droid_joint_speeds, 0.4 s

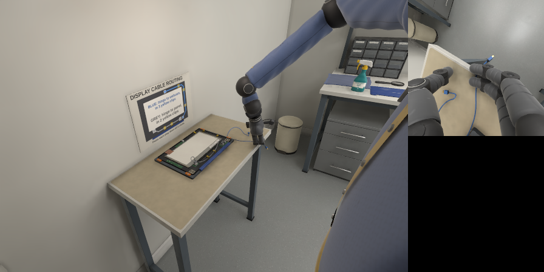R joints 92 52 -131 103 -70 -23 23, 637 -548 832, 1 -41 -91, -49 79 -36, 35, tips 0 -62 177, 15 -4 167, -15 -4 167. Torso joints 843. Base. Camera 164 329 1468, 61 -59 -52, -72 -70 -5

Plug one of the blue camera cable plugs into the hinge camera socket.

[0.02, 0.00, -0.02, 0.01, 0.00, 0.01, 0.00, 0.75, 0.000, 0.000, 0.000, 0.000, 0.000, 0.000, 0.000, -0.013, -0.009, -0.005, 0.000, 0.000, -0.002]
